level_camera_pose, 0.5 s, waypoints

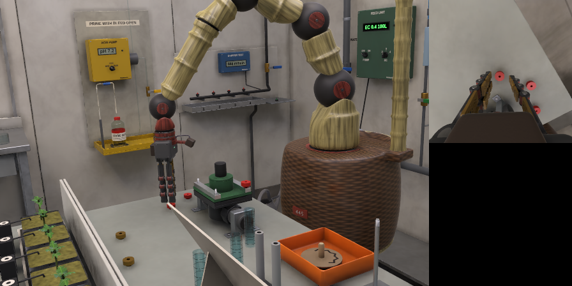R -165 461 1313, 1 100 0, 16 0 99, 44. Camera 513, -1 23 97, 100 5 0
R459615578501600500516500599044

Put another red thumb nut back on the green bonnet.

R459622577
